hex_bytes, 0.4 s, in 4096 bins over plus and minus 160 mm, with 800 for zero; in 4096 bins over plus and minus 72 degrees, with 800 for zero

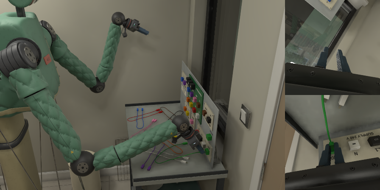R 289 897 1182, 57 82 6, -11 0 99, 11. L 17 441 1869, 87 48 11, -30 34 89, 24. Base. Camera 983, -1 44 90, 100 2 0

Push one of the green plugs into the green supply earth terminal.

7F1802817800800800FFF8007FE810800800800C8D800800800
